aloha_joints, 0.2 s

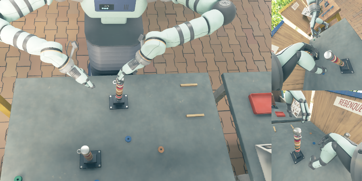R joints 64 75 -54 123 102 -53 57, 435 -122 272, -23 41 -88, 88 48 0, 28, tips 13 11 90, 13 67 92, 5 37 63. L joints 105 61 -87 116 107 -51 32, 443 34 310, 0 0 -100, -48 88 0, 54, tips 13 -6 105, 20 -73 105, 5 -72 105. Torso joints 264. Base. Camera 899 -55 1142, -42 13 -90, 9 99 10
[1.831, 1.056, -1.510, 2.020, 1.860, -0.883, 0.567, 0.67, 0.013, -0.006, 0.105, 0.020, -0.073, 0.105, 0.005, -0.072, 0.105, 1.113, 1.306, -0.943, 2.143, 1.775, -0.925, 0.991, 0.35, 0.013, 0.011, 0.090, 0.013, 0.067, 0.092, 0.005, 0.037, 0.063, 0.264, 0.000, 0.000, 0.000]

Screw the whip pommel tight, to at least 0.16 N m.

[1.850, 1.134, -1.543, 2.057, 1.796, -0.899, 0.717, 0.67, 0.013, -0.006, 0.105, 0.020, -0.073, 0.105, 0.005, -0.074, 0.105, 1.113, 1.307, -0.943, 2.143, 1.775, -0.925, 0.991, 0.36, 0.012, 0.011, 0.090, 0.013, 0.067, 0.092, 0.005, 0.037, 0.062, 0.264, 0.000, 0.000, 0.000]
